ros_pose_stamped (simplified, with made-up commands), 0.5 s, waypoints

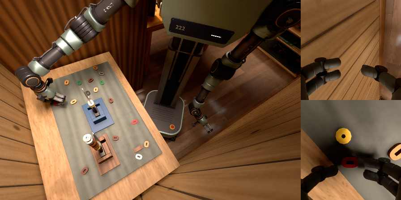R 395 -642 791, 0 0 -100, -22 98 0, 41, tips 0 -30 130, 12 28 131, -12 28 131. L 201 332 554, 18 71 -69, -77 -33 -54, 33, tips 0 26 130, 12 -24 131, -12 -24 131. Base. Camera 646 -92 1547, -49 -4 -87, -24 97 9
right_pose: {position: {x: 0.3950, y: -0.6425, z: 0.7913}, orientation: {x: -0.110, y: 0.994, z: -0.001, w: 0.001}}
right_gripper: {position: 0.0412}
right_thumb: {thumb_x: 0.0000, thumb_y: -0.0299, thumb_z: 0.1300}
right_index: {index_x: 0.0115, index_y: 0.0285, index_z: 0.1305}
right_middle: {middle_x: -0.0115, middle_y: 0.0282, middle_z: 0.1308}
left_pose: {position: {x: 0.2005, y: 0.3315, z: 0.5538}, orientation: {x: -0.811, y: 0.430, z: 0.095, w: 0.385}}
left_gripper: {position: 0.0328}
left_thumb: {thumb_x: 0.0000, thumb_y: 0.0256, thumb_z: 0.1296}
left_index: {index_x: 0.0115, index_y: -0.0242, index_z: 0.1305}
left_middle: {middle_x: -0.0115, middle_y: -0.0243, middle_z: 0.1306}
base: {forward: 0.0000, left: 0.0000, turn_left: 0.000}

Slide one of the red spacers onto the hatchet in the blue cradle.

right_pose: {position: {x: 0.3949, y: -0.6425, z: 0.7711}, orientation: {x: -0.084, y: 0.996, z: 0.000, w: 0.001}}
right_thumb: {thumb_x: 0.0000, thumb_y: -0.0301, thumb_z: 0.1301}
right_index: {index_x: 0.0115, index_y: 0.0286, index_z: 0.1304}
right_middle: {middle_x: -0.0115, middle_y: 0.0283, middle_z: 0.1307}
left_pose: {position: {x: 0.2007, y: 0.3315, z: 0.5538}, orientation: {x: -0.811, y: 0.430, z: 0.095, w: 0.385}}
left_gripper: {position: 0.0324}
left_thumb: {thumb_x: 0.0000, thumb_y: 0.0254, thumb_z: 0.1291}
left_index: {index_x: 0.0115, index_y: -0.0238, index_z: 0.1305}
left_middle: {middle_x: -0.0115, middle_y: -0.0238, middle_z: 0.1306}
